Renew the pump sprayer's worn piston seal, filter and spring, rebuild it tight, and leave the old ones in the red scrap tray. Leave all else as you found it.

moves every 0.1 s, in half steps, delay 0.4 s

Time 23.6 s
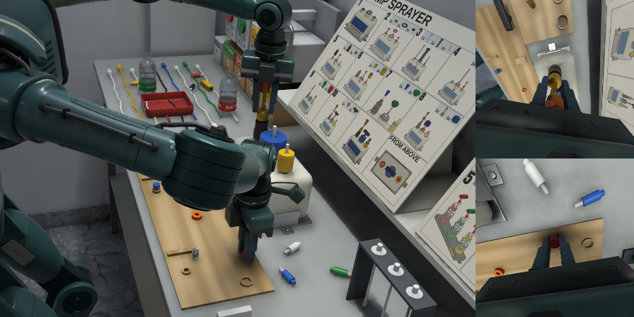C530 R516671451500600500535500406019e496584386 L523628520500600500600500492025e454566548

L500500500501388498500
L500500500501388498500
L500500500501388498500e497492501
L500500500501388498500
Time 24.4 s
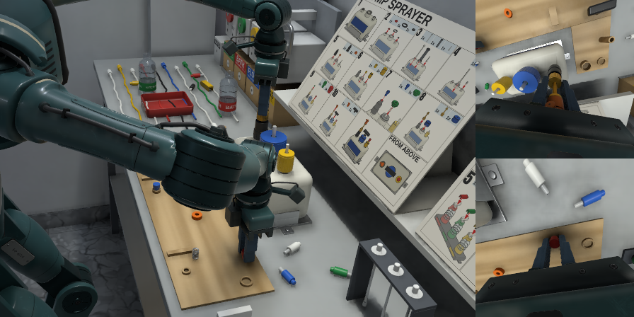C530 R516671451500600500535500406019e496584386 L523628520500600499504501600025e454563548

L500500500501388498500e499490497
L500500500501388498500
R500500500500500500521 L500500500501386498500
L500500500501386498500e499490496
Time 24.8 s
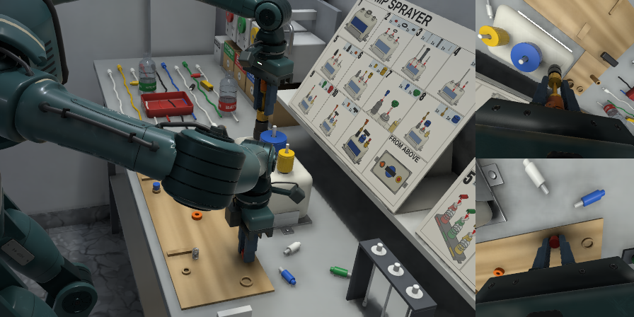C530 R516671451500600500535500406019e496584386 L523628520500600500429500570025e454561547

L500500500499388497500
L500500500501388498500e500488494
L500500500501396498500
L500500500501434498500
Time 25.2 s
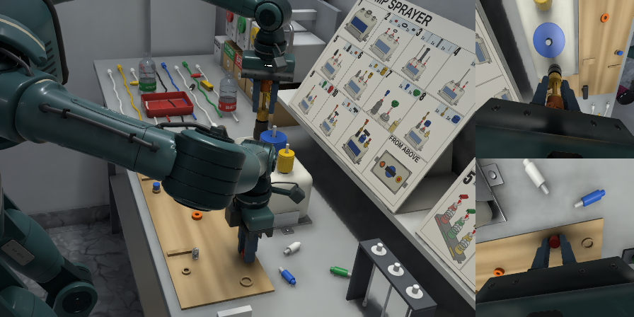C530 R516671451500600500535500406025e496584386 L523627520500600501400500494025e454560547

L500500500501476498521
hold
hold
hold
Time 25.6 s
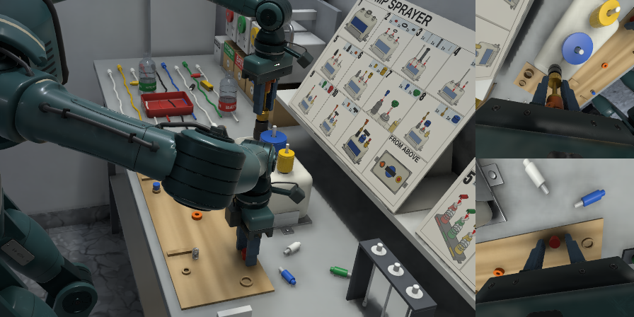C530 R516671451500600500535500406040e496584386 L523627520499600500432499426025e454558545

R500496500 L502500501500508500500
R500476500 L502500501500546500500
R500454500500504500500 L500500500500586500500e499502504
R499450497500522500500 L498500499499608502500
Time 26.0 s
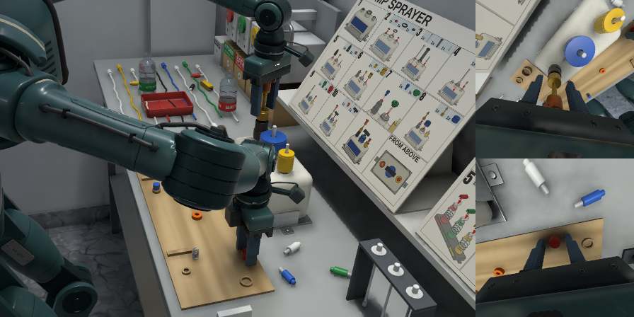C530 R516671451500600500535500406040e496584386 L523628520500600500436500423046e454558545

R498458493500546500504 L500498500499612502500
R495464490500572500500 L500500500500612500500e502508505
R494464487500594500500 L500500500500610500500
R493466485500606500500 L500500500500610500500
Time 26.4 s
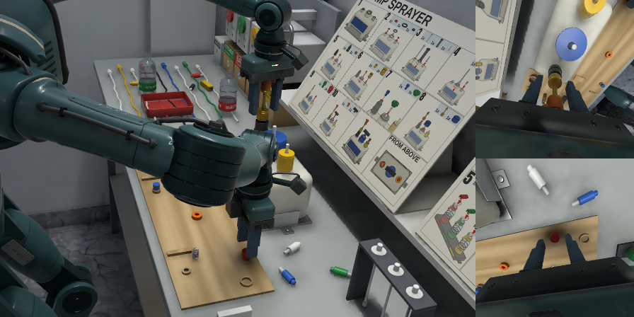C530 R516664451500600500532500405040e496581385 L523627520500600500410500457046e454558546

R493470485500608500500 L500502500499612502500e499508502
R493472485500608500500e493486485 L500500500501612503500
R495472485498610499500 L501498498500612500500
R493472483500610500500 L501500498500612500500
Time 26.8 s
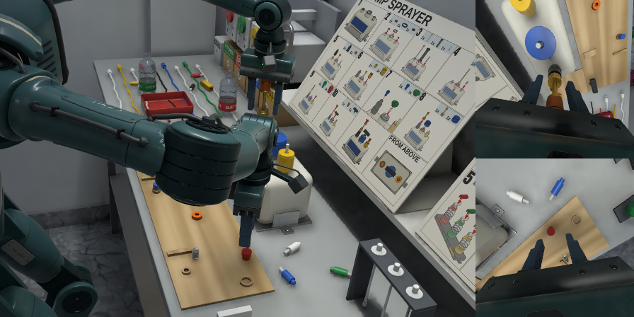C530 R515656448500600500475500403044e495578380 L523627520501600500407501537046e454560547

R493474485500610500500 L500504500499612502500
R493474485500610500500 L500500500499610502500
R493476485500610500500e491488484 L499500502500610500500e502504501
R493476483498610499500 L499500502500612500500
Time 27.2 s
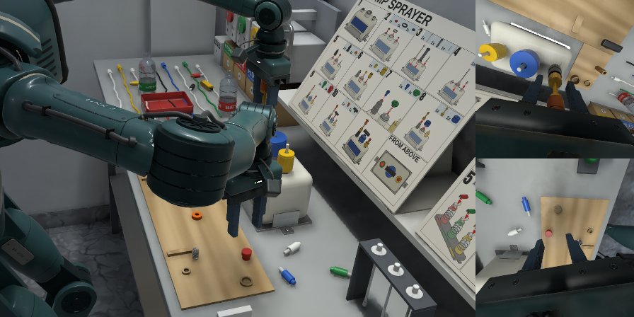C530 R514650445500600500413500451044e493576376 L523627520501600500465501594046e454561548

R495474485498610499500 L500500500500612500500
R493474485500610500500 L501500498499612502500e501506498
R493476485500610500500 L500500500501612503500
R493476485501610498500 L500498500502612501500
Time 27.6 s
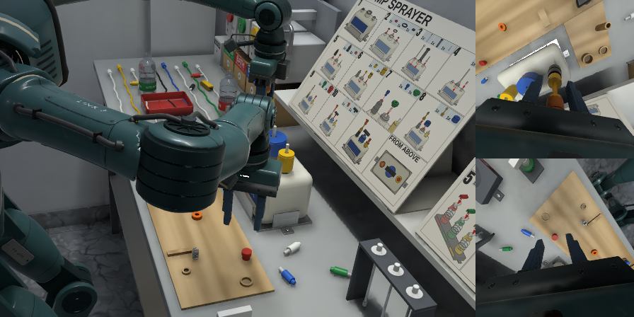C530 R512645442500600500402500521044e490574372 L523628520500600499536501593046e454564548

R493478485498610499500e488488485 L500500500500612500500e499500502
R493478485498610499500e489486483 L500500500499610502500
R495476485500610500500e488488485 L500500500499610502500
R493478483500610500500 L500502500500612500500
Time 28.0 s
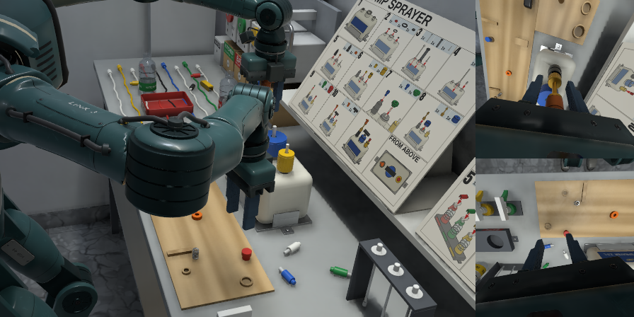C530 R511639438500600500457500590044e488573368 L523627520500600500596501527046e454565548

R493478483500610500500 L500500500500612500500
R492478487500608500500 L500500500499612502500e497502501
R495480485500602500500 L500500500499612502500
R496482488500584500500 L500500500500612500500
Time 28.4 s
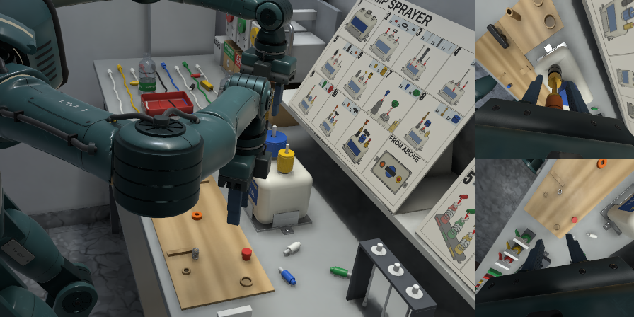C530 R509635435500600500527500596044e485571364 L523627520499600500590501457046e454566548

R496488492500560500500 L500500500500604500469e499504504
R497494497497532501500 L500500500500564500500
L501500498500524500500
R500500500500502500500
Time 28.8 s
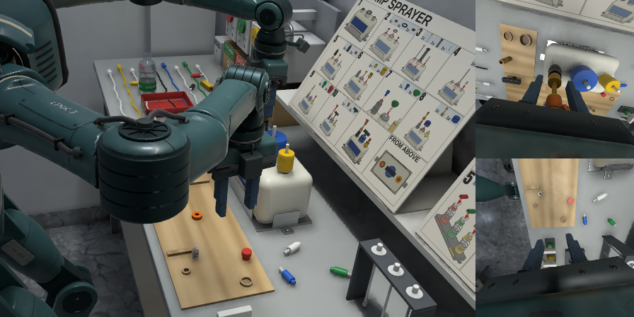C530 R508630431500600501591499542044e483570361 L523627520500600500518500402046e454567548

L500500500
hold
hold
hold
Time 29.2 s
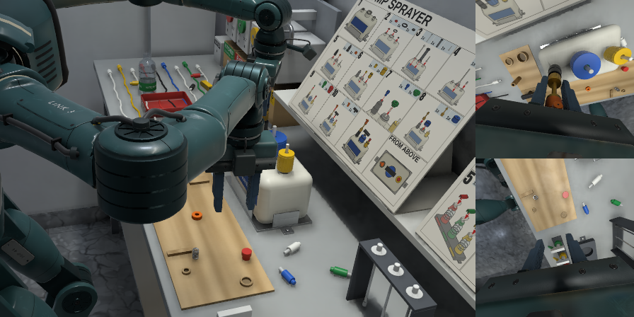C530 R507628431500600500598500522044e482569360 L523627520500600501479501402026e454568549

L500500500500454500500
L500500500500408500500e499494497
L500500500498390499500
L500500500501388498500
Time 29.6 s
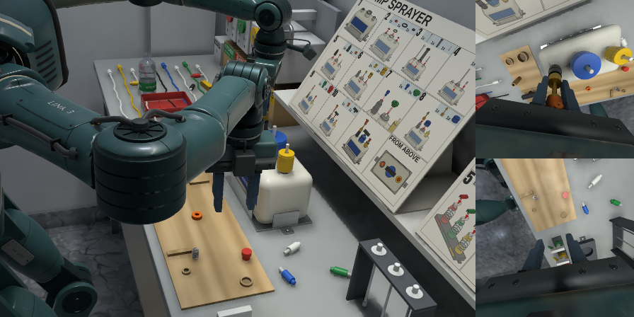C530 R507628431500600500598500522044e482569360 L523627520500600501479501402025e454568549

L500500500501388498500e500496500
L500500500501388498500
L501500498500388500500e499492497
L500500500499388497500
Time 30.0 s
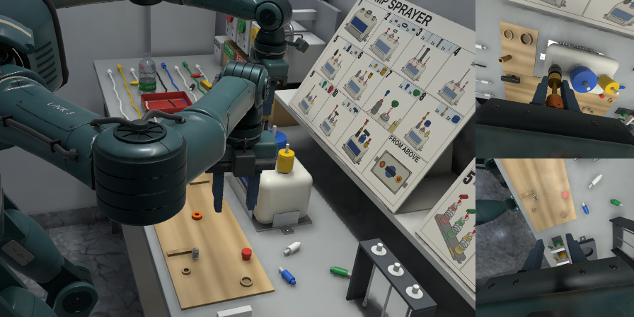C530 R507628431500600500598500522044e482570360 L523627520499600500541500409025e454567548

L500500500499388497500
L500500500501388498500e498490499
L500500500501388498500
L500500500501390498500
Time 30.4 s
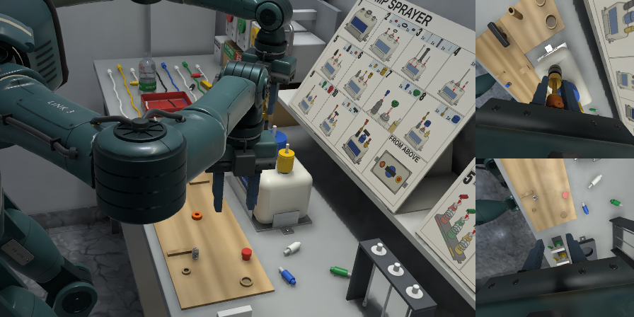C530 R507628431500600500598500522044e482569360 L523627520499600500595501469025e454566548

L500500500501390498500
R500500500 L500500500501388498500e498490499
L500500500501388498500
L500500500501388498500
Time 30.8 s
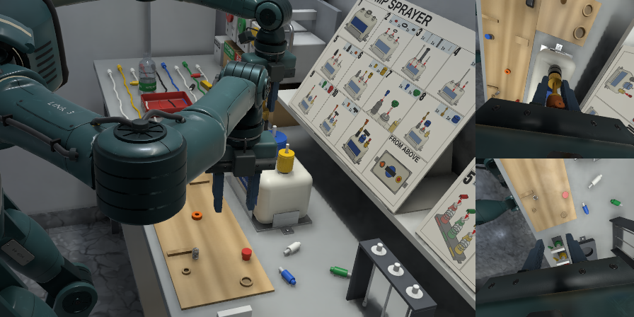C530 R507628431500600500598500522044e482569360 L523627520500600500587501549025e454565548

L500500500501388498500e501488498
L500500500503388499500
L500500500503388499500
L500500500500388500500
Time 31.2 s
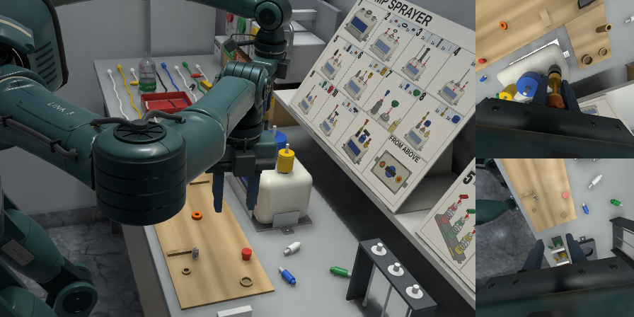C530 R507628431500600500598500522044e482570360 L523627520500600499533501594025e454564548

L500500500500388500500e500490494
L500500500501388498500
L500500500501388498500
L500500500501388498500e502490494
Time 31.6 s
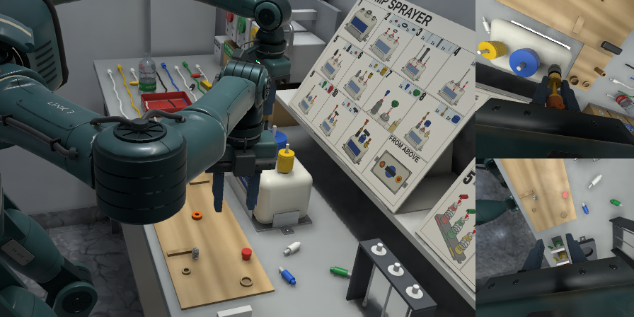C530 R507628431500600500598500522044e482569360 L523627520501600500453500588025e454562548

L500498500501388498500
L500498500501390498500
L500498500499390497500e501488496
L500498500501396498500
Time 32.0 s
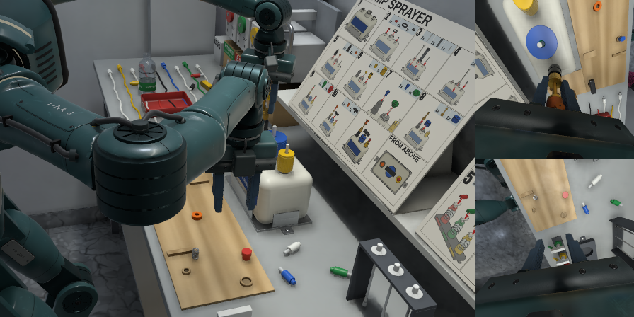C530 R507628431500600500598500522044e482570360 L523627520500600500403500524025e454560547

L500498500501434498500
L500500500501476498521
hold
hold
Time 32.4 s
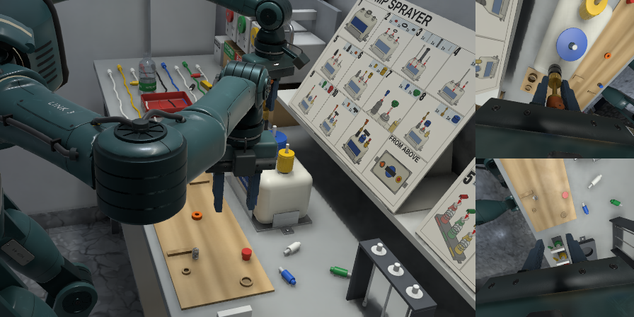C530 R507628431500600500598500522044e482569360 L523627520499600500422500438025e454558546

hold
L502500501500506500500
L500500500500546500500
L500500500500588500500e501504503
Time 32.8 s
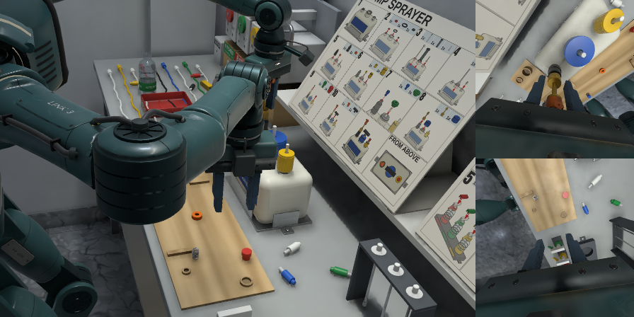C530 R507628431500600500598500522044e482569360 L523627520500600500436500424042e454558546

L500500500499608502500
L500500500501610503500
L500502500500610500500e501506504
L500500500500612500500
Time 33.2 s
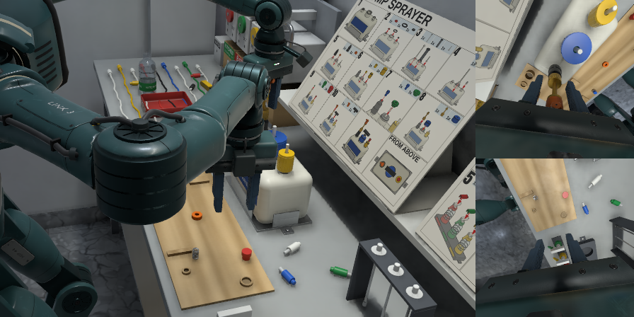C530 R507628431500600500598500522044e482569360 L523627520500600500420500440046e454558546

L500498500499612502500
L500500500499612502500
L500502500500612500500e501504503
L500500500500612500500
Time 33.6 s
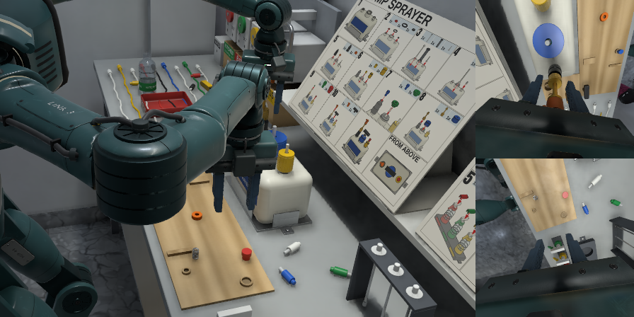C530 R507628431500600500598500522044e482569360 L523627520501600500402500518046e454560547

L501498498499610502500
L500500500499610502500
L500502500500612500500e499504504
L500500500500612500500
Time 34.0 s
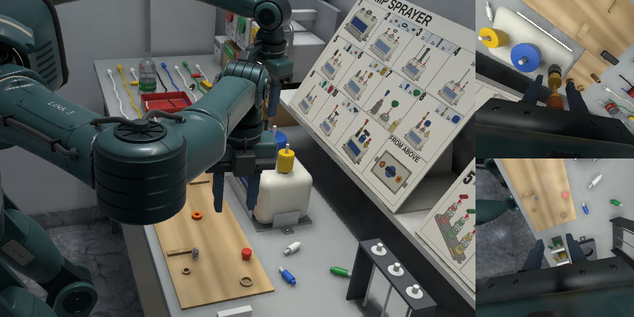C530 R507628431500600500598500522044e482570360 L523627520501600500447500585046e454562548

L500498500502612501500
L500502500501612503500e498508499
L499502502499612502500
L500500500499610502500e501502498
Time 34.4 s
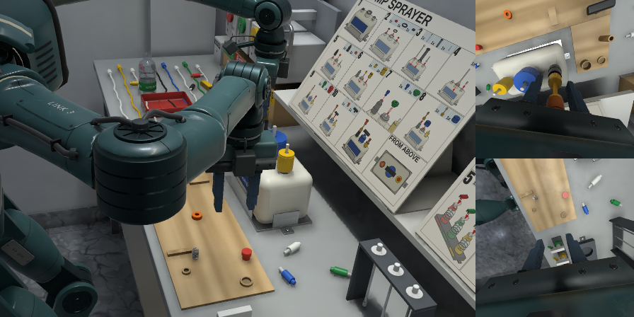C530 R507628431500600500598500522044e482569360 L523627520500600499526501597046e454563548

L500500500500610500500
L501500498500612500500
L500500500499612502500e497504501
L500500500500612500500
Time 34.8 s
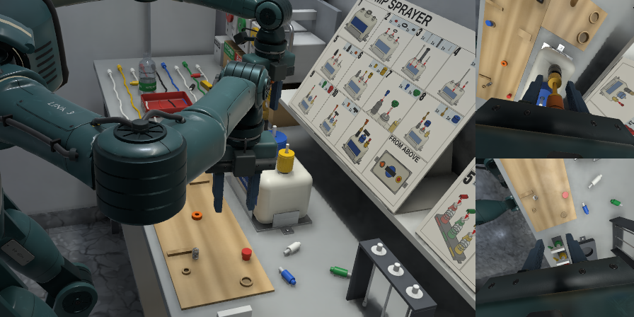C530 R507628431500600500598500522044e482570360 L523627520500600499589501546046e454565548

L500500500500612500500
L500500500499612502500e498500499
L500500500499612502500
L500500500500612500500
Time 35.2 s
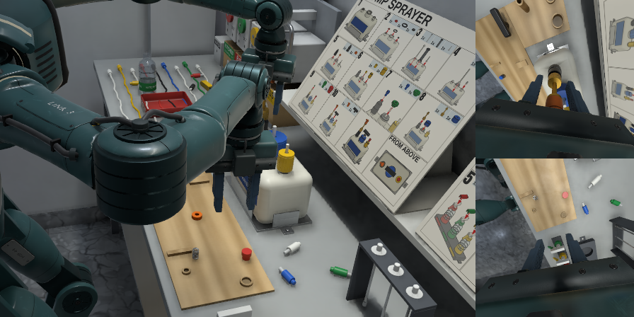C530 R507628431500600500598500522044e482570360 L523627520500600500594500466046e454566548

L500500500500610500500
L500500500500604500469e499502502
L500500500500566500500
L500500500500524500500
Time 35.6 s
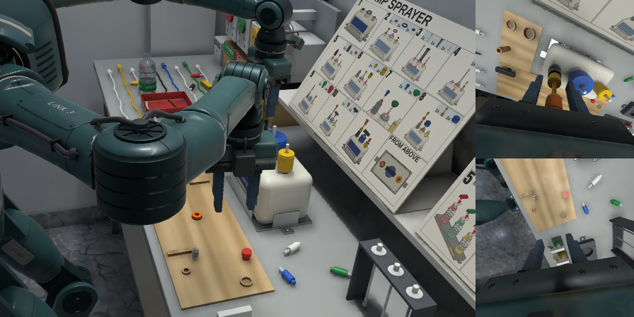C530 R507628431500600500598500522044e482569360 L523627520499600500538500408046e454566548

hold
hold
hold
hold
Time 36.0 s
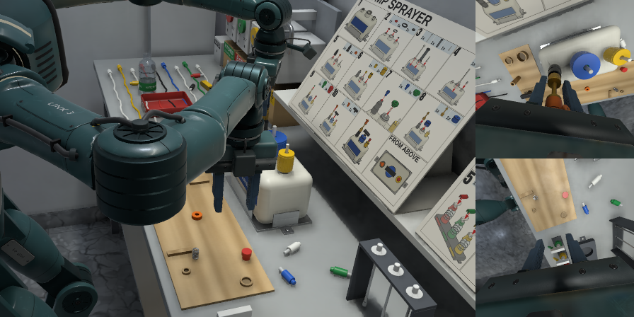C530 R507628431500600500598500522044e482570360 L523627520500600500479500402027e454567549

hold
L500500500500454500500
L500500500500408500500
L500500500500390500500e501492496
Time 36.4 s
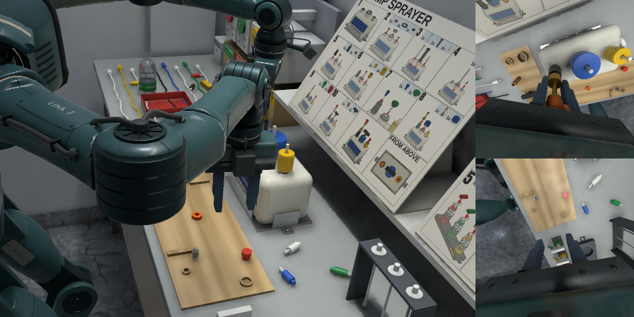C530 R507628431500600500598500522044e482570360 L523627520500600500479500402025e454567549

L500500500501388498500
L500500500501388498500
L500500500501388498500
L501500498500388500500e499494497
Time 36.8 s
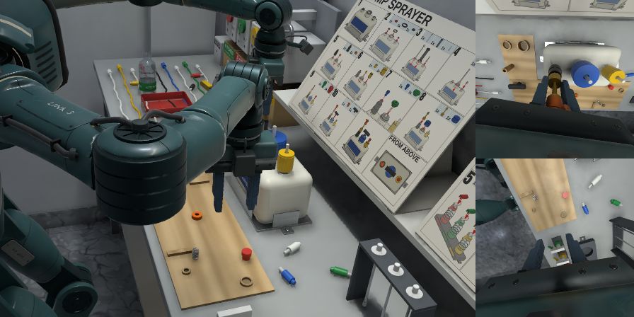C530 R507628431500600500598500522044e482570360 L523627520500600500522500402025e454568549

L501500498500388500500
L501500498501388498500
L500500500501388498500e497490501
L500500500499390497500
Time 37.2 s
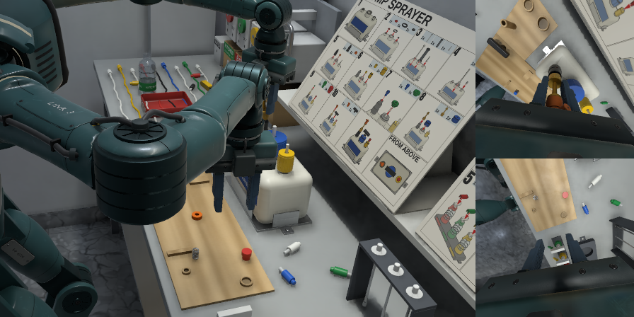C530 R507628431500600500598500522044e482569360 L523627520500600500587500450025e454567549

L500500500501390498500
L501500498501388498500e498492499
L501500498501388498500
L500500500501388498500
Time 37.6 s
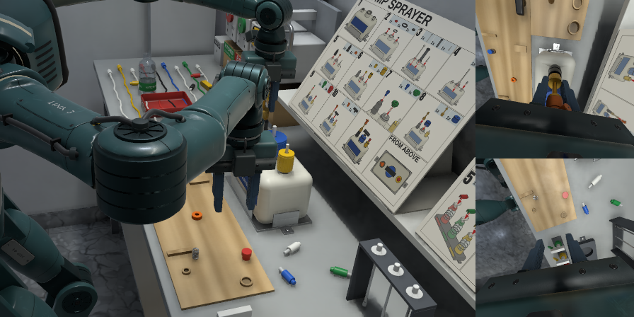C530 R507628431500600500598500522044e482569360 L523627520499600500595501530025e454565548

L500500500501388498500e497490501
L500500500501388498500
L500500500503388499500
L500500500503388499500e499490496
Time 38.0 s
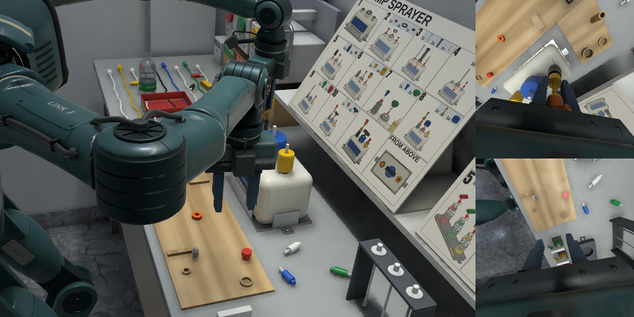C530 R507628431500600500598500522044e482570360 L523627520500600499552501586025e454564548

L500500500501388498500
L500500500500388500500
L500500500500388500500e500490494
L500500500501388498500
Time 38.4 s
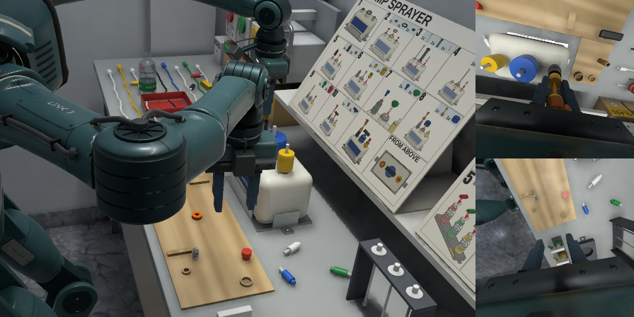C530 R507628431500600500598500522044e482569360 L523627520500600500462500592025e454563548

L500500500501390498500
L500500500501388498500e500488494
L500500500501388498500
L500500500501388498500
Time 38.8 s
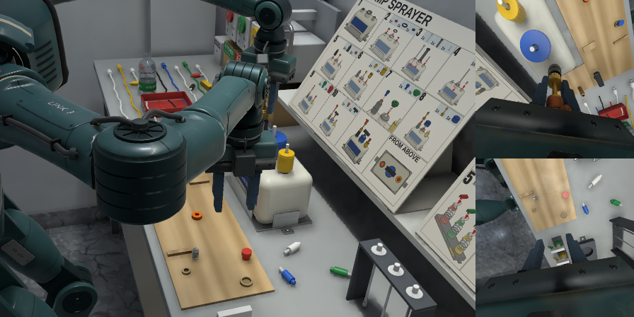C530 R507628431500600500598500522044e482569360 L523627520500600500410500544025e454561547

L500498500501396498500e497488497
L500500500501434498500
L500500500501476498521
hold
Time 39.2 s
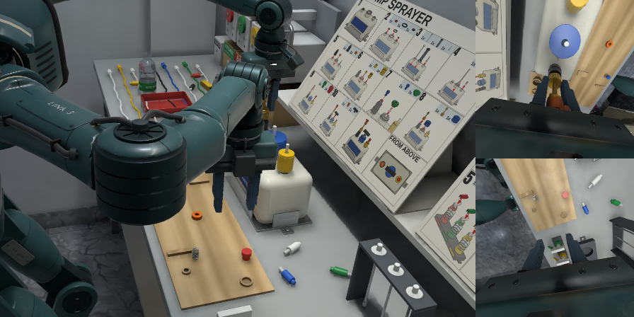C530 R507628431500600500598500522044e482570360 L523627520499600500411500454025e454559546

hold
hold
L502498501500508500500
L500498500500546500500
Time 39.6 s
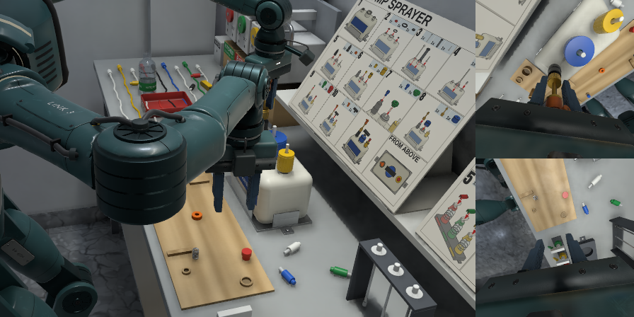C530 R507628431500600500598500522044e482569360 L523627520500600500436500423033e454557545

L500500500500586500500
L500502500500606500500e500508506
L500502500499610502500
L500500500499612502500
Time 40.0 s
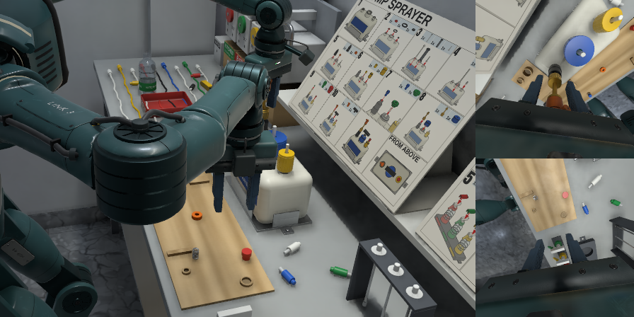C530 R507628431500600500598500522044e482569360 L523627520500600500431500427046e454557545

L500500500499612502500e499506502
L500500500500612500500
L501500498500610500500
L500500500499610502500e502508501
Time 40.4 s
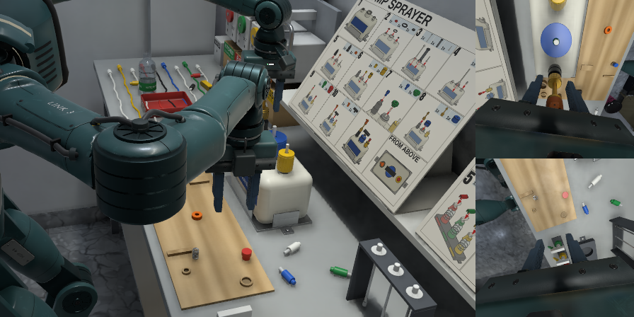C530 R507628431500600500598500522044e482569360 L523627520500600500400500497046e454559547

L499500502499610502500
L500500500500612500500
L500502500500612500500e499506504
L500500500500610500500
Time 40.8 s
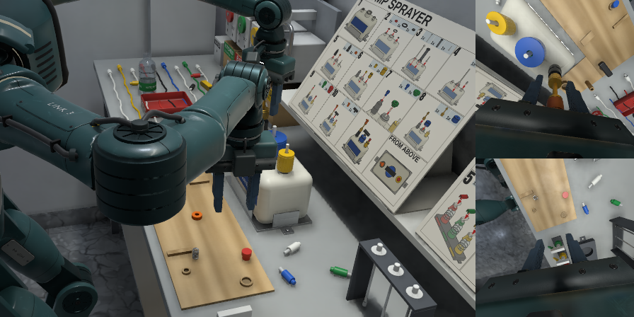C530 R507628431500600500598500522044e482570360 L523627520500600500430500571046e454561548

L500498500502610501500
L500500500501612503500e501504496
L500500500499612502500
L500500500500610500500
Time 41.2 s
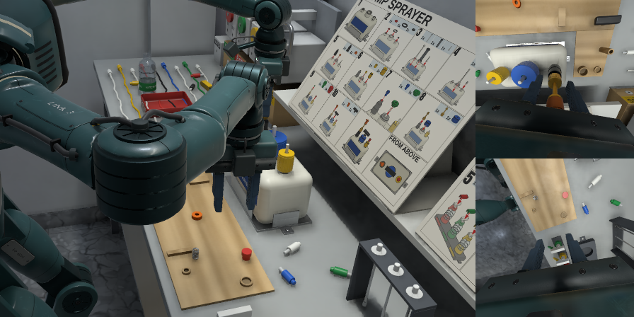C530 R507628431500600500598500522044e482570360 L523627520500600499505501600046e454563548

L500502500500610500500
L500500500499612502500e501504498
L500500500499604502469
L500500500500566500500
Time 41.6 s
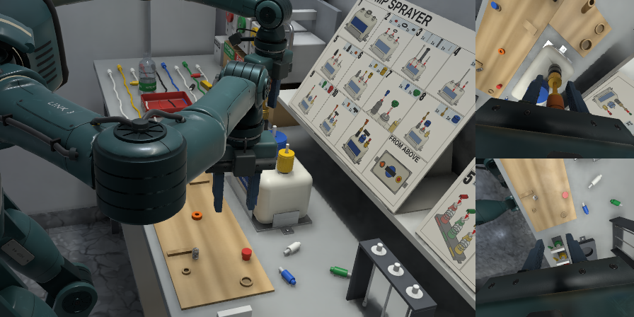C530 R507628431500600500598500522044e482569360 L523627520500600499576500565046e454564548

L500500500
hold
hold
hold
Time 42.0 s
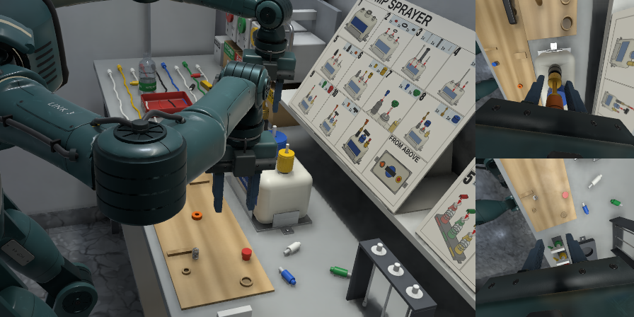C530 R507628431500600500598500522044e482570360 L523627520499600499600500494036e454566548

L500500500500492500500
L500500500500454500500
L500500500501412498500e500492500
L500500500501392498500
